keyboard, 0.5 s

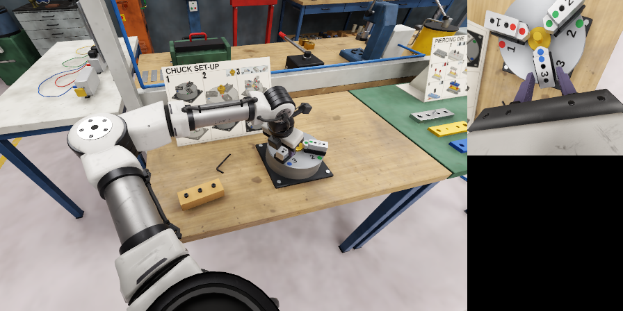R 166 463 477, 29 92 28, 70 0 -72, 44. Base. Head -14 46. Camera 577, 0 72 70, 100 0 0

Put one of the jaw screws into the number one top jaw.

> a84 r20 s34 k4 q29 j1 x21
